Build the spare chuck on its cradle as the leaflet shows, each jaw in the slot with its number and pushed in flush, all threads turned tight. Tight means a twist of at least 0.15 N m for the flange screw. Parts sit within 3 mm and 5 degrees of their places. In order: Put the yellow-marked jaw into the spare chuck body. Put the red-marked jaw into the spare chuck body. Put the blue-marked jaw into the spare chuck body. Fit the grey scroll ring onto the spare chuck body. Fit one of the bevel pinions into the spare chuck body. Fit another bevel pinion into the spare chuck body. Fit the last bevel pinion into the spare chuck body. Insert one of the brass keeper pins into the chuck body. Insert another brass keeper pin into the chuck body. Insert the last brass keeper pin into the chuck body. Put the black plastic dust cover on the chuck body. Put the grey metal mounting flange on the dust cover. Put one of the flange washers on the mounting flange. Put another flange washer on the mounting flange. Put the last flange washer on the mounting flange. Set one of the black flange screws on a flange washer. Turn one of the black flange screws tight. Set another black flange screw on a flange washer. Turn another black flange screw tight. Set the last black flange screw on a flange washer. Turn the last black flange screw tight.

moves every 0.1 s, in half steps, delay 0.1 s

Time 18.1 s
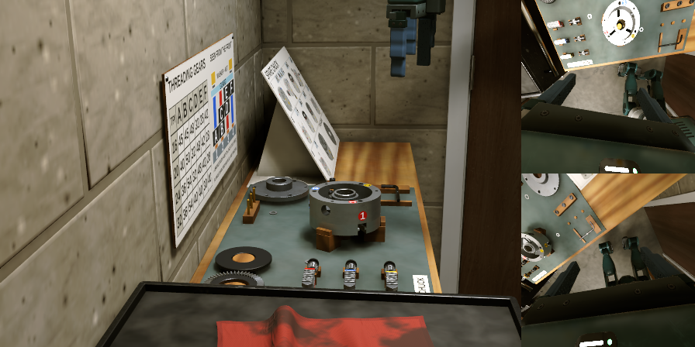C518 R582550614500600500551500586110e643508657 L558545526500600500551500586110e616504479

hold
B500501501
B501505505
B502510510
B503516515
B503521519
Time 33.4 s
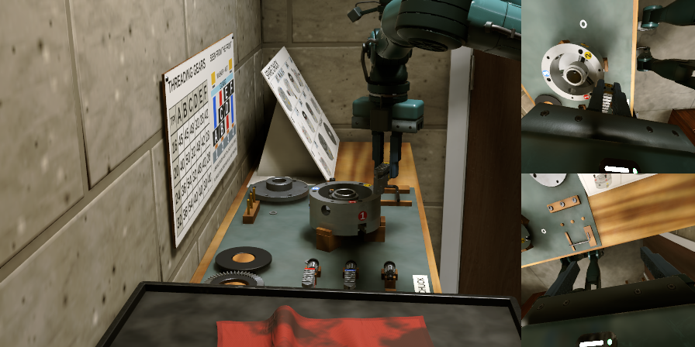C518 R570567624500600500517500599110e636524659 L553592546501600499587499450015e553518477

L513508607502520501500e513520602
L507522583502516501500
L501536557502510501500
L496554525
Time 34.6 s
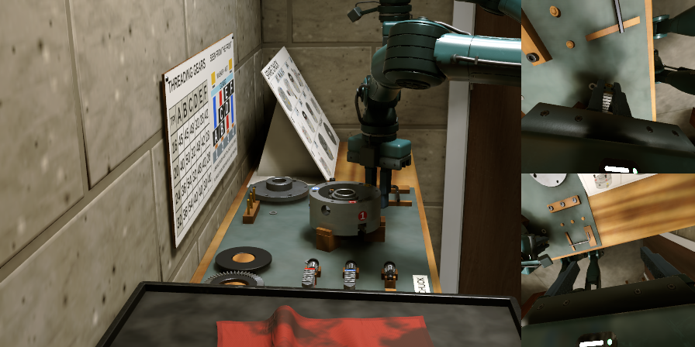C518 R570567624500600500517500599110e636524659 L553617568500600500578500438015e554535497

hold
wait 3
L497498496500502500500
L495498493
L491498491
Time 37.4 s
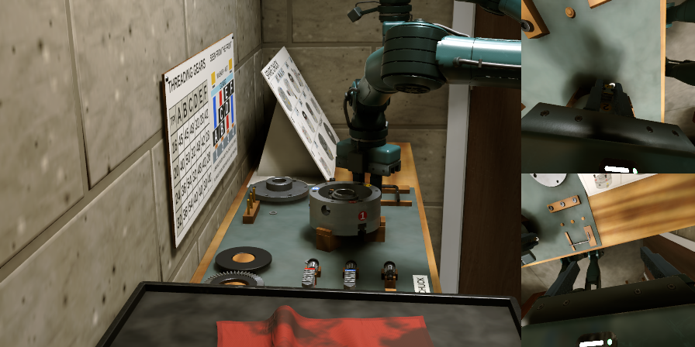C518 R570567624500600500517500599110e636524659 L548617560500600500578500437020e552534490

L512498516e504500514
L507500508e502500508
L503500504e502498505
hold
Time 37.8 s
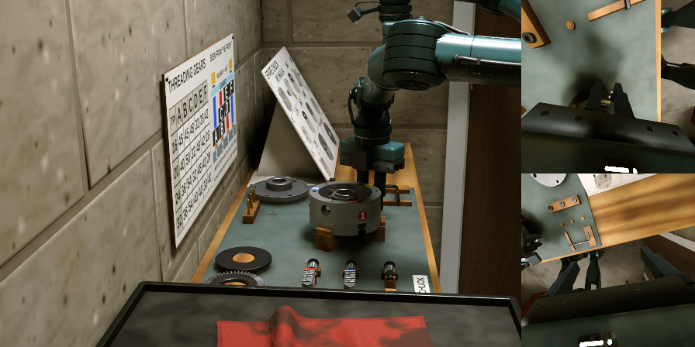C518 R570567624500600500517500599110e636524659 L550616563500600500578500438020e553534493

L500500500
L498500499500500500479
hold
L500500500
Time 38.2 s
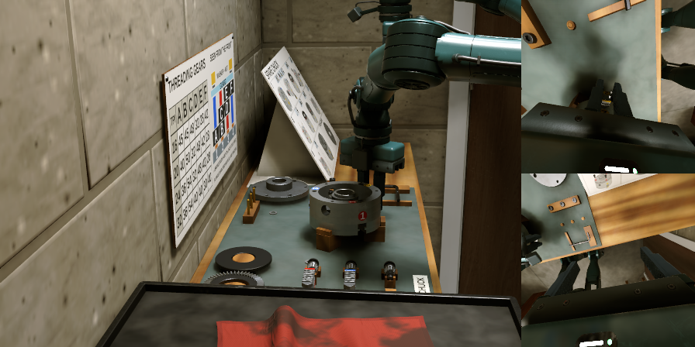C518 R570567624500600500517500599110e636524659 L549616563500600500578500438009e553534493

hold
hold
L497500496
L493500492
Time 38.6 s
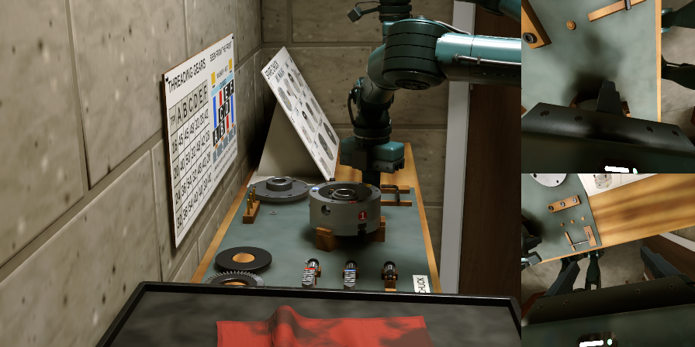C518 R570567624500600500517500599110e636524659 L549616562500600500578500438000e553534492

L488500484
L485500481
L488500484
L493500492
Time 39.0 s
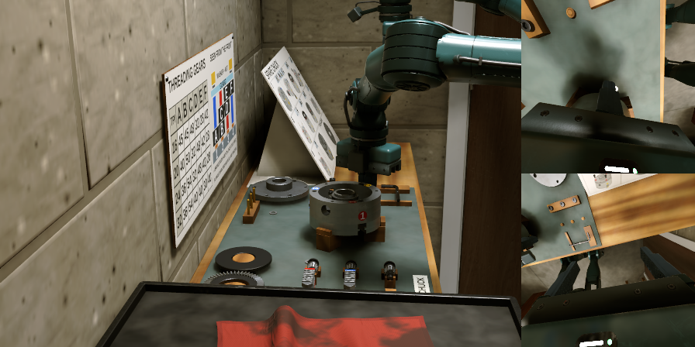C518 R570567624500600500517500599110e636524659 L547616559500600500578500438000e552534489

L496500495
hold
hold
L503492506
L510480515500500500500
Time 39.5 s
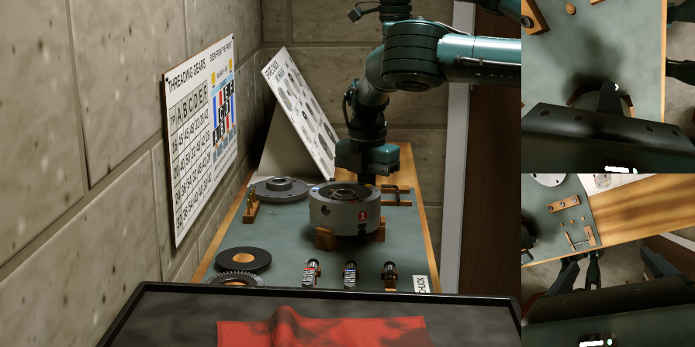C518 R570567624500600500517500599110e636524659 L547616559500600500578500438000e552534489

L512456516
L508436507500500500532e504464497
L497434489500496500500e502456483
L487442470500492500500
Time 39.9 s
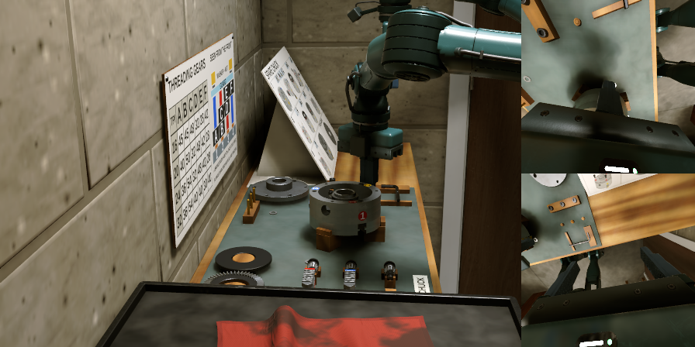C518 R570567624500600500517500599110e636524659 L548605561500600500578500438004e553527488

L475458445500488500500
L464474424500484500500
L455488407500480500500e495486413
L451498398500480500500e499492409
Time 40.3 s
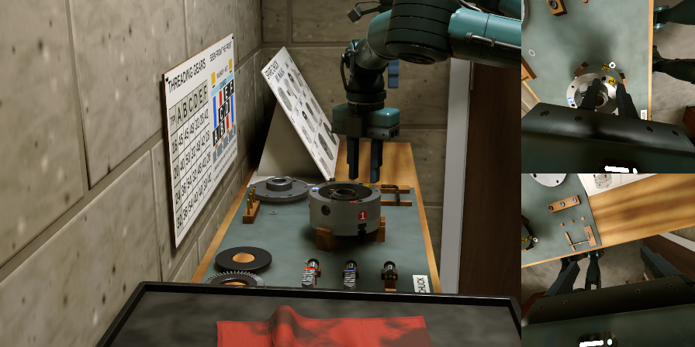C518 R570567624500600500517500599110e636524659 L542597547500600500585501447032e551522473

L450500395501478498500e505496407
L449502393498478499500e511498408
L448500394498478499500e515500417
L450500395498478499500e519504419
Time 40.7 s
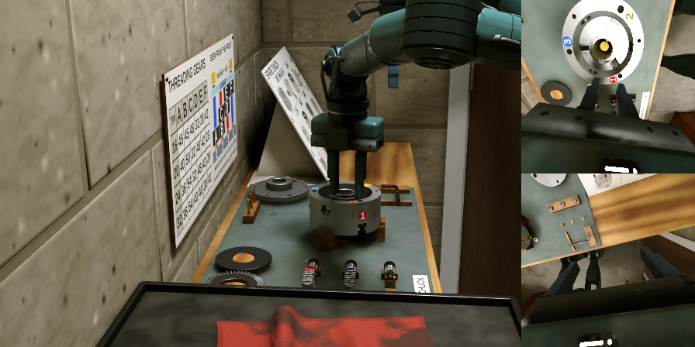C518 R570567624500600500517500599110e636525659 L531598524500600500592500461032e554522453

L450500395500478500500e522506421
L452502396500478500500e524506431
L457510408500480500500e521510445
L463520425498484499500e514516462
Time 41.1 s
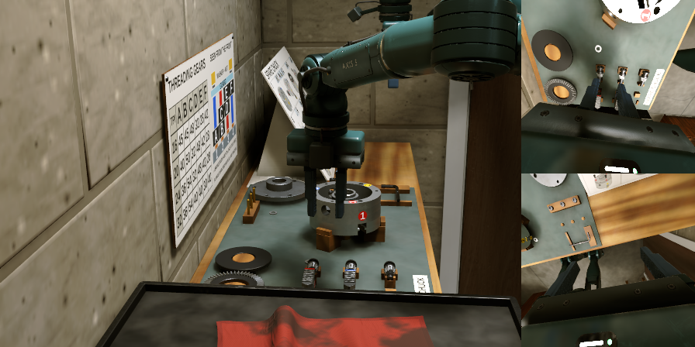C518 R570567624500600500517500599110e636524659 L520598501500600501597500477032e559523438

L474536447497488501500e507518479
L485546469499492502500e500520491
L493540487
L499530497
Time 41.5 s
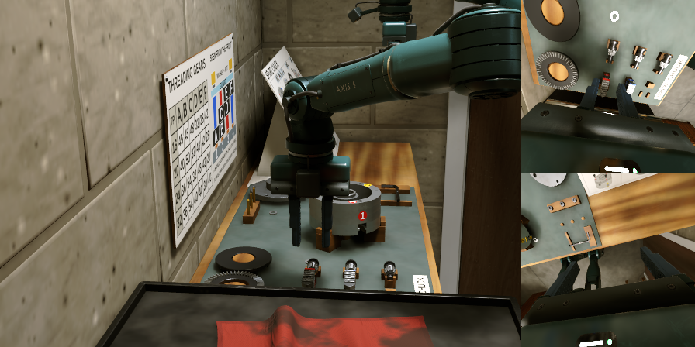C518 R570567624500600500517500599110e636524659 L516606491500600500599500485032e559528435

L500516500
hold
hold
hold
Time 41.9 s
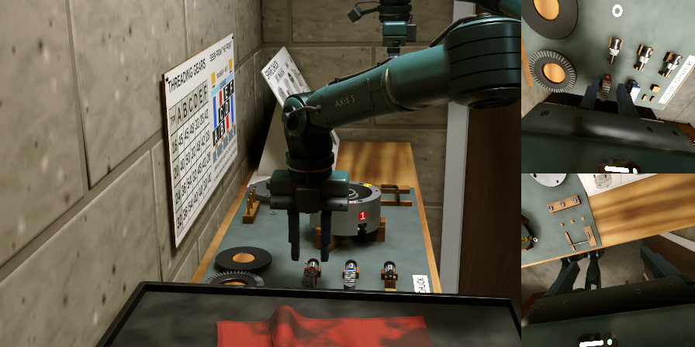C518 R570567624500600500517500599110e636524659 L515609491500600500599500485032e559529435

hold
L500510500500500500494
L500522500
L498536499
L498542499
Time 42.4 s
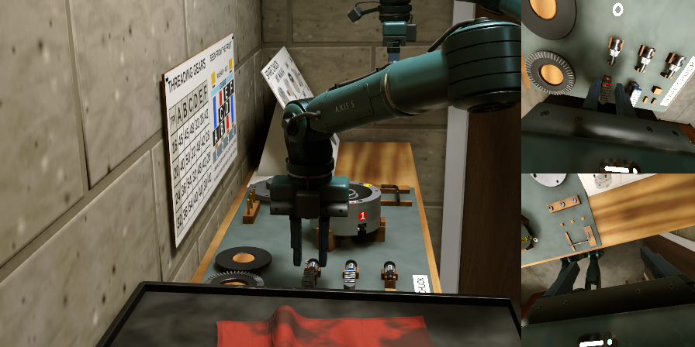C518 R570567624500600500517500599110e636524659 L515613491500600500599500485026e558531435

L500534500
L500520500
L498510499
hold
